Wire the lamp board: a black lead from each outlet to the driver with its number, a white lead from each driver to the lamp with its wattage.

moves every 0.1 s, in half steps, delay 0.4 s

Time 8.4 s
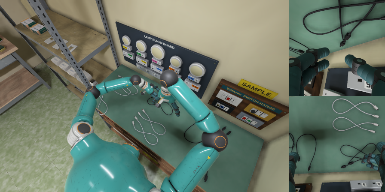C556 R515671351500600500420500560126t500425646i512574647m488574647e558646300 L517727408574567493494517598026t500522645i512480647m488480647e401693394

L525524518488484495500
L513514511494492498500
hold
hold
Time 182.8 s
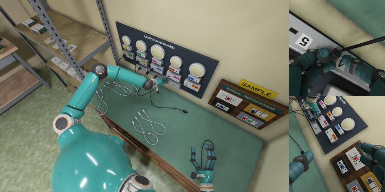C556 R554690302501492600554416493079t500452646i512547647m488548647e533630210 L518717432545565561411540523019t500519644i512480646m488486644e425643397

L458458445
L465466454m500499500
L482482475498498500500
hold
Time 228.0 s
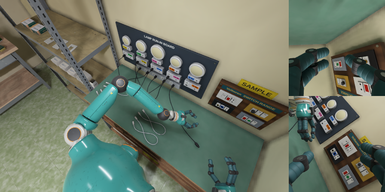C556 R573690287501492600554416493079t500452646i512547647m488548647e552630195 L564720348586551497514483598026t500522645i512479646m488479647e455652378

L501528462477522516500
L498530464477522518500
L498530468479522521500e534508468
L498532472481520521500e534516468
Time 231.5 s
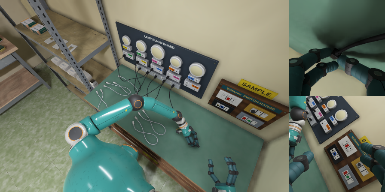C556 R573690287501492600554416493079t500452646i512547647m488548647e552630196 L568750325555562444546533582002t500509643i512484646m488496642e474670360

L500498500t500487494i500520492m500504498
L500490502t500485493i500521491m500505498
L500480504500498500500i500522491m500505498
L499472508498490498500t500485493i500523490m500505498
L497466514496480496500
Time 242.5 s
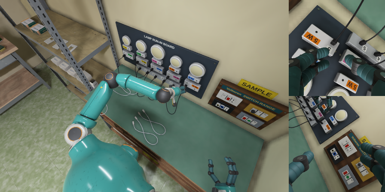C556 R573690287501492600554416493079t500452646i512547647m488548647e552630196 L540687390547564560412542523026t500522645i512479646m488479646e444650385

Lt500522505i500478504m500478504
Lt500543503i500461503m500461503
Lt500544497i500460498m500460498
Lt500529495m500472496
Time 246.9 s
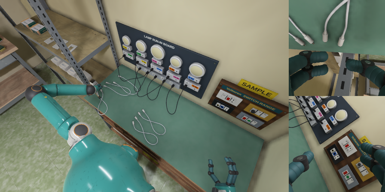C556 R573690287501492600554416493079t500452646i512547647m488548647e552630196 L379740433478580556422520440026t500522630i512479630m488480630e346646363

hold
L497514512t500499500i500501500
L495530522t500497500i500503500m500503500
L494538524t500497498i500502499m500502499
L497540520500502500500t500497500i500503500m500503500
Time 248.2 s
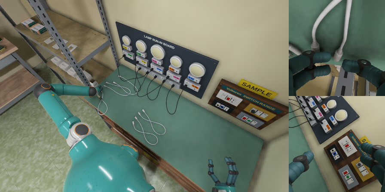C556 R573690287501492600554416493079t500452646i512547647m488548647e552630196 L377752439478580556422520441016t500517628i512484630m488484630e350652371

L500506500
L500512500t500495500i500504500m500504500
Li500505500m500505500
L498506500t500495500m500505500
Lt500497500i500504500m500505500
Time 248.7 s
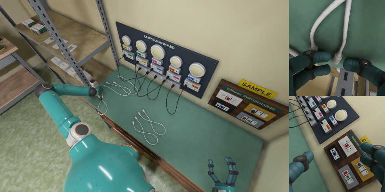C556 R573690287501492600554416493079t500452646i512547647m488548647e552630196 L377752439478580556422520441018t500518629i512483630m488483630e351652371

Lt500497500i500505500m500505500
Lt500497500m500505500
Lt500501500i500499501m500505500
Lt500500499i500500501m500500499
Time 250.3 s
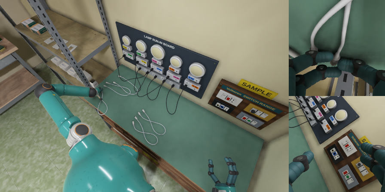C556 R573690287501492600554416493079t500452646i512547647m488548647e552630196 L377753439479580556422521441000t500509629i512487631m488500627e350652371

L519484479504500502500t500489493
L530478466506498500500t500493496i500512494m500500501
L543466453510496499500t500495497i500511495m500499501
L552452447512496499500
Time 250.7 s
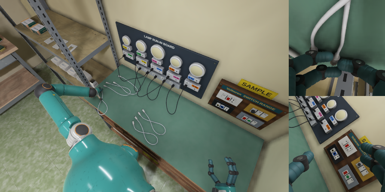C556 R573690287501492600554416493079t500452646i512547647m488548647e552630196 L378753438479580556422521441000t500509629i512486632m488500627e350651371

L551432453512496499500t500494496
L545416463510498499500t500492495i500511494m500501500
L538404475508498499500t500491494i500512493m500502499
L531400484508498499500t500490493i500513493m500503498e482486471
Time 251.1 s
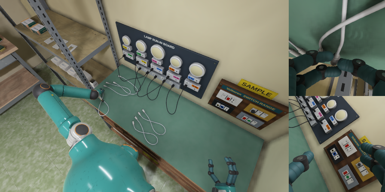C556 R573689287501492600554416493079t500452646i512547647m488548647e552630196 L385746430478577561423525441000t500510630i512487632m488499628e349649369

L524398494506500498500t500488492i500514492e478492468
L522396501506500498500t500487491i500515491m500504497
L518396507506502498500t500488492m500503498
L515396511504502498500t500490493i500513492m500502498
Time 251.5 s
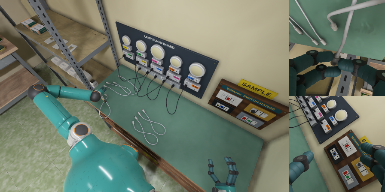C556 R573690287501492600554416493079t500452646i512547647m488548647e552630196 L395727422478572566424530442000t500510630i512487632m488500628e346645363

L515394515504502498500t500493495i500511494m500499500
L515396519t500494496i500510495
L515396521502504500500
L514398523502506498500
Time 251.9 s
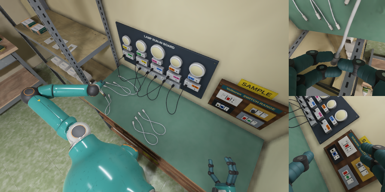C556 R573690287501492600554416493079t500452646i512547647m488548647e552630196 L399703423480569569424534444000t500510630i512487632m488500628e342644358

L514396525502506498500
L516396527502506500500
L518398529502508500500
L520402531500510500500
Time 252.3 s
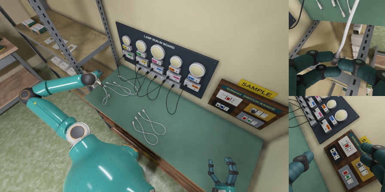C556 R573690287501492600554416493079t500452646i512547647m488548647e552630196 L402680427482568571423535447000t500510631i512487632m488499628e343643359

L524402534498510500500t500493495i500510494
L528404536498512500500t500492494i500512493m500501499
L538406537498516502500t500491494i500513493m500502499e561480546
L542416535496518502500t500489492i500514492m500503498
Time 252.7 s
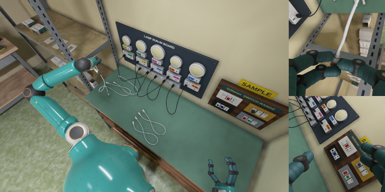C556 R573690287501492600554416493079t500452646i512547647m488548647e552630196 L406657433487568572420536452000t500510631i512488632m488499628e349642366

L529448522t500488492m500504498
L509486509500504500500t500487490i500516490m500504497
hold
Lt500486490m500504497
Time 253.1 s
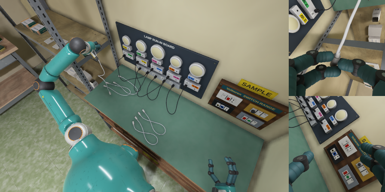C556 R573689287501492600554416493079t500452646i512547647m488548647e552630195 L414636441495570571415535460000t500510631i512488632m488500627e363638376

hold
hold
hold
hold
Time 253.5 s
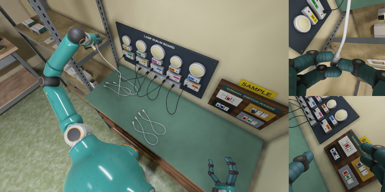C556 R573690287501492600554416493079t500452646i512547647m488548647e552630196 L416632443497571571414534462000t500510630i512487632m488500627e364637377

hold
hold
hold
hold
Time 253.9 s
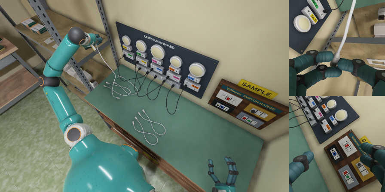C556 R573690287501492600554416493079t500452646i512547647m488548647e552630196 L416632443497570571414534462000t500510630i512487632m488501627e364637377

hold
L508506499498502502500
L518514497498506506500
L528522498495510508500
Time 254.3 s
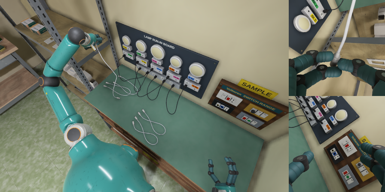C556 R573690287501492600554416493079t500452646i512547647m488548647e552630196 L416632443497570571414534462000t500510630i512487632m488501627e364637377

L536530496493512508500
L550542495493516510500t500490493i500514492m500502499
L563554492493520510500t500494496i500511494m500499501
L571562491491520509500
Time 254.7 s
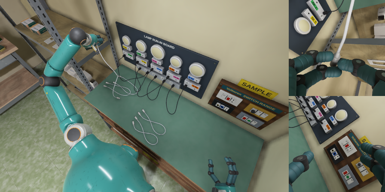C556 R573690287501492600554416493079t500452646i512547647m488548647e552630196 L419634442497571570412531465000t500510630i512487632m488501627e366638378

L575566487491520509500
L577568487491520509500
L575570487491518507500
L575570487494518506500
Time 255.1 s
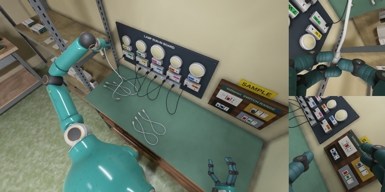C556 R573690287501492600554416493079t500452646i512547647m488548647e552630196 L431645441501575566406523475000t500510631i512488632m488500628e370639382

L575570485494518506500e537510519
L573570485494518506500
L573570485494518504500
L571574485492518501500
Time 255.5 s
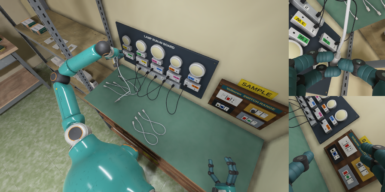C556 R573690287501492600554416493079t500452646i512547647m488548647e552630196 L448660438505579561402516487000t500510631i512488632m488500628e378642387

L571572485492518501500
L571572487492516501500
L571572487492516499500
L569572487490518497500e545528513
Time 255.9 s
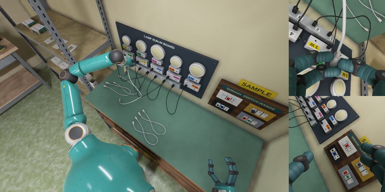C556 R573690287501492600554416493079t500452646i512547647m488548647e552630195 L464676434510582556401512500000t500510631i512488632m488500628e387646391

L571572489490518497500e547528511
L571570493490518497500e549532509
L570564499490518497500e550534507
L560552508490516497500t500493495i500511494e548530505
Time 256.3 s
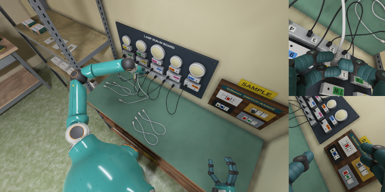C556 R573690287501492600554416493079t500452646i512547647m488548647e552630196 L480692430516586549401512512000t500510631i512488632m488500628e398653394

L547538515490512497500t500493496e542524503
L527514512
hold
L498498500500502500500
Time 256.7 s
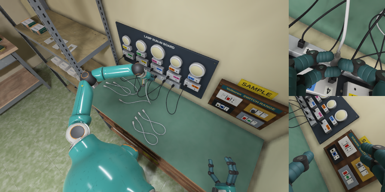C556 R573690287501493600554416493079t500452646i512547647m488548647e552630196 L496708429523589539404514524000t500510631i512488632m488500628e409660396

Lt500493495
L500500500
hold
L502498502502500500500
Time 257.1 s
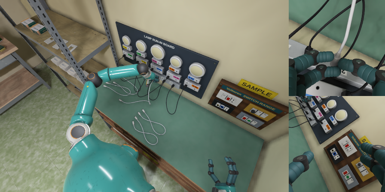C556 R573690287501492600554416493079t500452646i512547647m488548647e552630196 L500711431526590535405516527000t500510631i512488632m488500628e412661396

L509486513504506498500
L519476521504512498500
L522476526504514498500
L522480528504512498500
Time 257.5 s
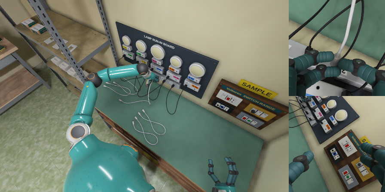C556 R573690287501492600554416493079t500452646i512547647m488548647e552630196 L501711431526590535405516528000t500510631i512488632m488500628e412661396

L518486525502508498500
L515492519502504498500
L511496515
L509498511502502500500
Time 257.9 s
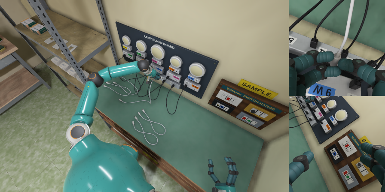C556 R573690287501492600554416493079t500452646i512547647m488548647e552630196 L505706436530589535409516537000t500510631i512488632m488500628e415660396

hold
L500500502
hold
hold
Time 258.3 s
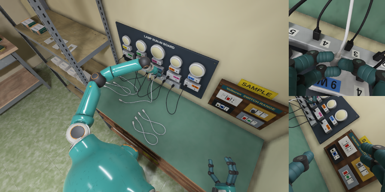C556 R573690287501492600554416493079t500452646i512547647m488548647e552630196 L508705440532588535410517540000t500510631i512488632m488500628e419661395

L502498502i500510495
L504498504i500509495
L506498504498500502500t500494496m500499501
L506500506
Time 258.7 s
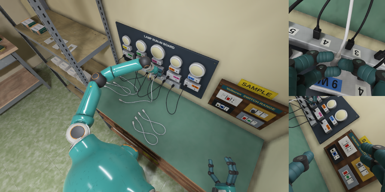C556 R573690287501492600554416493079t500452646i512547647m488548647e552630196 L508705440532588535410516540000t500510631i512488632m488500628e419661395

L506500506i500509496
L506500506502500498500
L504500506506500496500
L504500506509500493500
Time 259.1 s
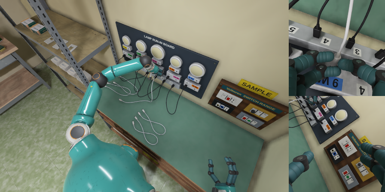C556 R573690287501492600554416493079t500452646i512547647m488548647e552630196 L509704441531589535410516540000t500510631i512488632m488499629e421661395

L505500508511500491500t500493495i500509495m500500499
L505500508511500491500t500492495i500510495m500501499
L503500508511500493500t500491494m500502499
L505500510511500493500t500490493i500511494m500502499
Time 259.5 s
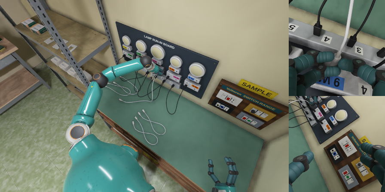C556 R573690287501492600554416493079t500452646i512547647m488548647e552630196 L510705442533586538410517540000t500510631i512488632m488499629e420661395

L505500508506500494500i500512494m500502499
hold
hold
hold
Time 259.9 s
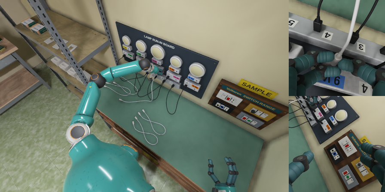C556 R573689287501492600554416493079t500452646i512547647m488548647e552630196 L510705443538581544411519542000t500510631i512488631m488500628e417662396

hold
hold
L506496506t500488492i500513492m500502499
L507496509t500486490i500515491m500504498
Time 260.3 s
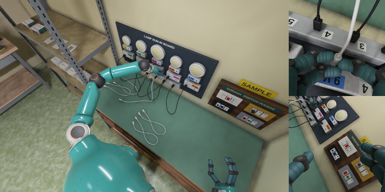C556 R573689287501492600554416493079t500452646i512547647m488548647e552630196 L511705443539581545411520542000t500510630i512489632m488500628e416663396

L509496509
L509496511
hold
Li500514493m500504497
hold
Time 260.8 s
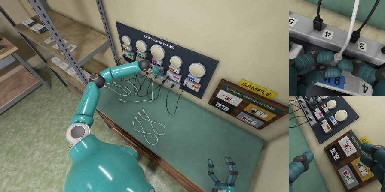C556 R573689287501492600554416493079t500452646i512547647m488548647e552630196 L511705443539581544411519542000t500510630i512489631m488501628e417663396

hold
hold
hold
hold
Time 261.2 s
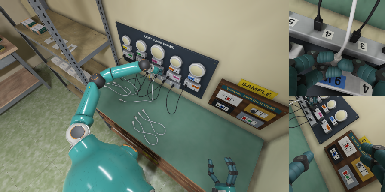C556 R573689287501492600554416493079t500452646i512547647m488548647e552630196 L511705443539581545412519543000t500510630i512489632m488501627e417663396

L504498506t500493496i500507497m500501499
L500500502500498498500t500501500i500501500m500499500
L500502500504498496500t500502500i500498500m500498500e490496499
L500504498509496493500t500503500i500497500m500497500e484498501
L498504496513496491500t500504500i500496500m500495500
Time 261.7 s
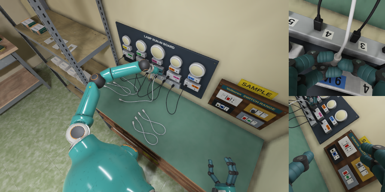C556 R573689287501492600554416493079t500452646i512547647m488548647e552630196 L511705443539580545412519543000t500510631i512489632m488501627e416663396

L498508494513498493500t500508500i500492500m500486502
L498500496506498494500t500508499i500496499m500485503
L500500498t500504499i500499499m500487503
Lt500500499i500501499m500491502
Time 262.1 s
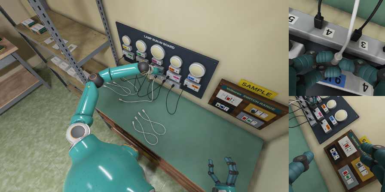C556 R573690287501493600554416493079t500452646i512547647m488548647e552630196 L511705443542575551412521542004t500513631i512486632m488499627e413663396

Lm500497501
hold
L500498498
Lt500495500i500505499m500504500
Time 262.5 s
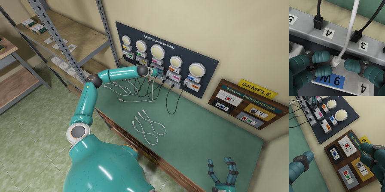C556 R573690287501492600554416493079t500452646i512547647m488548647e552630196 L511705443544573553412522542019t500519630i512482631m488483630e412663396

L500498498m500505500
Lt500495500i500505500m500505500
Lt500497500i500505500m500505500
Lt500499500i500505500m500505500
Lt500502500i500505500m500505500
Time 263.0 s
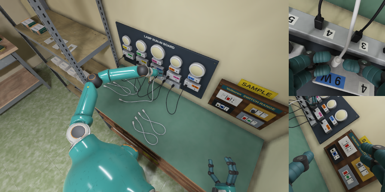C556 R573690287501492600554416493079t500452646i512547647m488548647e552630196 L511705442544573553412522542013t500515629i512486630m488485631e412663396

Lt500499498i500501499m500501499
Lt500492495i500504497m500504497
Lt500487492i500507495m500507495
Li500509494m500508495
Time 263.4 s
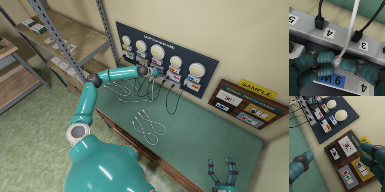C556 R573690287501492600554416493079t500452646i512547647m488548647e552630196 L511705442544573553412522542007t500514630i512490631m488490631e411663396

Lt500490494m500506497
L502498502t500494497i500509496m500501501
L502496504t500496499i500507497m500497503
L504496506t500496498i500508497m500498502
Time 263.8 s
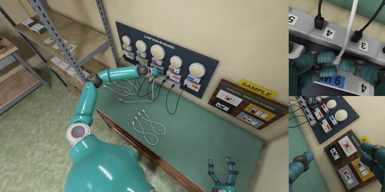C556 R573690287501492600554416493079t500452646i512547647m488548647e552630196 L510705442543573553412522542001t500511628i512489631m488496627e411663396

L505496508t500494497i500509496
L505498510t500492495i500509495m500502499
L505498510t500491494i500510494m500503498
L505498510t500490494i500512494m500503498
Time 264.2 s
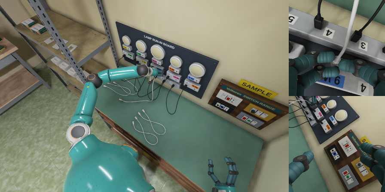C556 R573690287501492600554416493079t500452646i512547647m488548647e552630196 L510705443543573553412522542001t500511629i512489631m488496628e412663396

L507496513t500489493i500513493m500503498
hold
L505496510
hold
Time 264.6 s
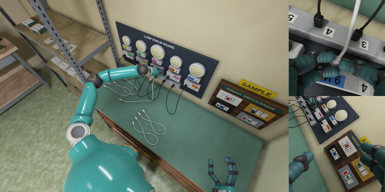C556 R573689287501492600554416493079t500452646i512547647m488548647e552630196 L511705443543573553412522542000t500511628i512489630m488498626e412663396

hold
L507496513
L509496515
hold
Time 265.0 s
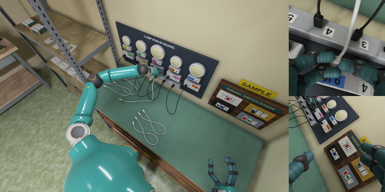C556 R573689287501492600554416493079t500452646i512547647m488548647e552630196 L511705443543573553412522542000t500510628i512489630m488499626e413663396

L507496513i500512494
L502498504
L496500498t500492495i500509496
L496500498t500497498i500504499
L498500498t500501500i500499500m500499500
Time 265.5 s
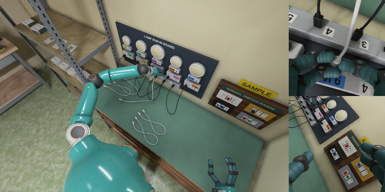C556 R573689287501492600554416493079t500452646i512547647m488548647e552630196 L511705444543573553412522542000t500510628i512489630m488500626e413664396

Lt500503500i500498500m500498500
Lt500504500i500497499m500496500
Lt500504499i500496499m500495500
Lt500506500i500493500m500488503
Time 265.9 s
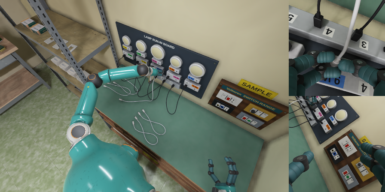C556 R573690287501492600554416493079t500452646i512547647m488548647e552630196 L511705443544573553412522542000t500511628i512489631m488499626e412663396

Lt500504501i500496501m500488504
Lm500490503
Lm500494502
Lt500503501i500498500m500495502
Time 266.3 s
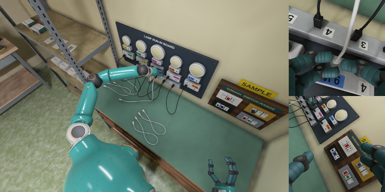C556 R573690287501492600554416493079t500452646i512547647m488548647e552630196 L511705443544573553412522542008t500515628i512485630m488495626e412664396

L496492496t500504500i500497500m500495501
L491484489
L485476483
L482468477
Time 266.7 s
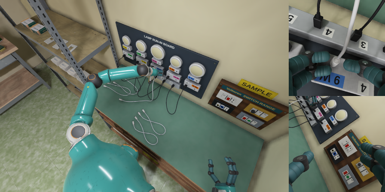C556 R573690287501492600554416493079t500452646i512547647m488548647e552630196 L510705443544573553412522542019t500518629i512482631m488484630e412664396

L476454468
L469440460
L463432453e460456491
L463430453e463456489
